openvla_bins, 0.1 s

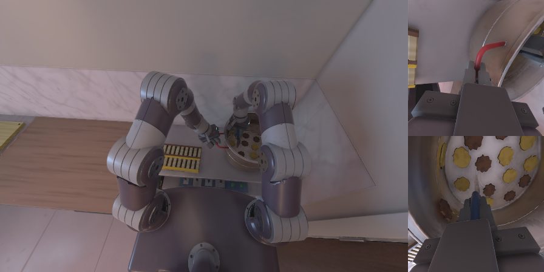R 195 -10 823, 12 64 76, 85 33 -41, 18. L 71 28 778, 50 42 76, 86 -35 -37, 9. Base. Camera 1613, 0 -55 -84

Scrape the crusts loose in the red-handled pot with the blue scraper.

127 127 128 128 141 147 0 128 128 128 128 128 128 0 128 128 128
